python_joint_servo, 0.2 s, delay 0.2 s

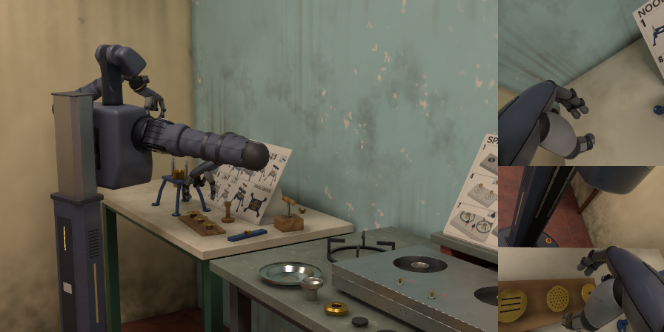R joints 65 72 -73 135 113 -73 -66, 276 -190 873, 0 0 -100, -54 84 0, 69, tips 15 4 125, 24 89 125, 6 89 126, -10 40 66, -21 39 60. L joints 96 68 -63 118 84 -89 39, 480 280 1094, 0 0 -100, -98 18 0, 31, tips 15 -24 124, 24 -70 126, 6 -70 125, -10 -40 66, -21 -39 59. Torso joints 616. Base. Camera -1532 -2046 1482, 73 66 -19, 67 -75 -1
right.servo_j([1.131, 1.257, -1.276, 2.353, 1.970, -1.280, -1.148])
right.gripper.move(0.069)
right.move_thumb(0.015, 0.004, 0.125)
right.move_index(0.024, 0.089, 0.125)
right.move_middle(0.006, 0.089, 0.126)
right.move_ring(-0.010, 0.040, 0.066)
right.move_little(-0.021, 0.039, 0.060)
left.servo_j([1.681, 1.189, -1.100, 2.053, 1.466, -1.561, 0.674])
left.gripper.move(0.031)
left.move_thumb(0.015, -0.024, 0.124)
left.move_index(0.024, -0.070, 0.126)
left.move_middle(0.006, -0.070, 0.125)
left.move_ring(-0.010, -0.040, 0.066)
left.move_little(-0.021, -0.039, 0.059)
torso.move(0.616)
base.move(0.000, 0.000, 0.000)

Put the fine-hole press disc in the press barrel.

right.servo_j([1.080, 1.244, -1.389, 2.316, 1.867, -1.187, -1.217])
right.gripper.move(0.060)
right.move_thumb(0.015, 0.008, 0.125)
right.move_index(0.024, 0.084, 0.125)
right.move_middle(0.006, 0.084, 0.126)
right.move_little(-0.021, 0.039, 0.059)
left.servo_j([1.682, 1.188, -1.100, 2.053, 1.466, -1.563, 0.674])
left.gripper.move(0.030)
left.move_index(0.024, -0.069, 0.125)
left.move_little(-0.021, -0.039, 0.060)
